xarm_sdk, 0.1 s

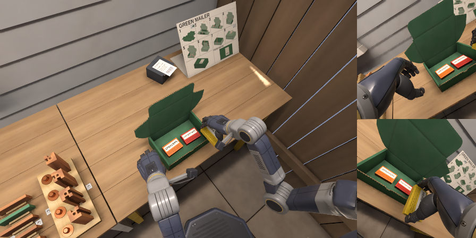R 491 -27 140, 0 0 -100, 97 23 0, 92, tips 16 -7 124, 21 100 126, 4 100 125, -12 100 122, -28 98 105. L 448 227 176, 20 -19 -96, -98 -12 -18, 44, tips 15 -17 124, 21 -75 126, 4 -75 125, -12 -76 122, -27 -77 109. Base. Camera 228 298 896, 44 -26 -86, -40 -91 7
right.set_servo_cartesian([491.3, -27.2, 140.0, -179.7, 0.1, 103.4])
right.set_gripper_position(811)
right.move_thumb(15.5, -6.5, 124.2)
right.move_index(20.9, 100.5, 125.8)
right.move_middle(3.8, 99.5, 125.4)
right.move_ring(-12.3, 99.6, 122.4)
right.move_little(-28.2, 98.4, 105.4)
left.set_servo_cartesian([448.3, 226.8, 176.2, -169.5, -12.1, -85.1])
left.set_gripper_position(388)
left.move_thumb(15.3, -16.6, 124.5)
left.move_index(21.0, -75.5, 125.5)
left.move_middle(4.2, -75.4, 125.5)
left.move_ring(-12.3, -75.6, 121.9)
left.move_little(-27.0, -77.4, 109.2)
base.move(0.0, 0.0, 0.0)

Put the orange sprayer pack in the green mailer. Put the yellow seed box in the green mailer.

right.set_servo_cartesian([494.8, 10.9, 131.2, -179.9, 0.0, 103.4])
right.set_gripper_position(679)
right.move_thumb(15.8, 6.7, 126.2)
right.move_index(21.0, 92.3, 127.7)
right.move_middle(3.3, 96.8, 125.5)
right.move_ring(-12.2, 97.8, 122.6)
right.move_little(-28.3, 98.4, 105.4)
left.set_servo_cartesian([453.4, 254.0, 183.4, -169.8, -14.7, -84.5])
left.set_gripper_position(307)
left.move_thumb(15.3, -25.6, 123.5)
left.move_index(21.1, -70.5, 124.5)
left.move_middle(4.2, -73.4, 124.5)
left.move_ring(-12.4, -75.0, 121.9)
left.move_little(-27.1, -76.9, 109.2)
base.move(0.1, 0.0, 0.0)
